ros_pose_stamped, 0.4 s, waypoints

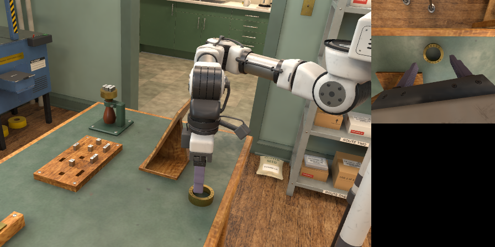R 449 282 64, -3 -2 -100, -46 89 0, 80. Base. Camera 169 831 497, 46 -77 -44, -83 -55 8
pose: {position: {x: 0.4486, y: 0.2819, z: 0.0640}, orientation: {x: 0.235, y: -0.972, z: 0.006, w: 0.016}}
gripper: {position: 0.0798}
base: {forward: 0.0000, left: 0.0000, turn_left: 0.000}

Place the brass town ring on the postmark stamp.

pose: {position: {x: 0.4483, y: 0.2810, z: 0.0505}, orientation: {x: 0.246, y: -0.969, z: 0.007, w: 0.015}}
base: {forward: -0.0001, left: 0.0001, turn_left: 0.000}
